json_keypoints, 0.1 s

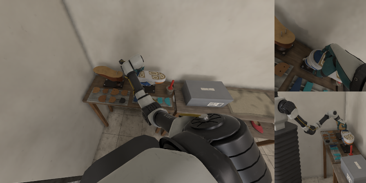R 587 -340 212, 1 -1 -100, 79 -61 1, 47, tips 15 4 124, 16 89 125, 7 43 74, -10 40 66, -21 39 59. Base. Head -30 52. Camera 59 -41 754, 54 -31 -79, -50 -87 0
{"arm": {"points": [585.1, -338.9, 332.0, 560.2, -319.0, 211.6, 613.4, -360.1, 212.5], "thumb": [15.0, 4.2, 124.2], "index": [15.5, 89.4, 125.2], "middle": [6.6, 43.4, 73.7], "ring": [-9.5, 40.3, 65.8], "little": [-21.3, 38.9, 59.3]}, "base": [0.0, 0.0, 0.000], "head": [-0.520, 0.902]}

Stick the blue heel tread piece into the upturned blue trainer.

{"arm": {"points": [578.3, -334.9, 327.6, 553.1, -314.9, 207.2, 606.0, -355.9, 207.9], "thumb": [15.7, 4.3, 124.2], "index": [14.9, 88.7, 125.2], "middle": [6.6, 43.5, 73.4], "ring": [-10.3, 40.2, 65.5], "little": [-21.2, 38.7, 58.9]}, "head": [-0.518, 0.901]}
